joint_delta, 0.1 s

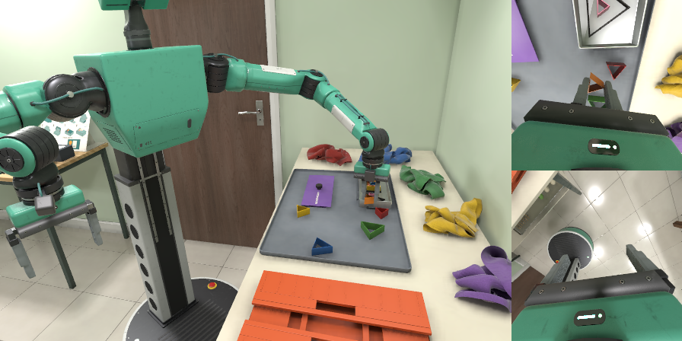R joints 14 86 -18 132 -95 89 -137, 382 -409 280, 0 0 -100, 0 -100 0, 110. L joints 67 61 -91 83 81 -67 -52, 588 475 84, 1 -1 -100, 96 26 1, 29. Torso joints 762. Base. Camera 1008 -503 640, -65 65 -39, 73 69 -7

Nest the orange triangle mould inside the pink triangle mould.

R500499500500500501500500 L484541512485517511480497 B500500500
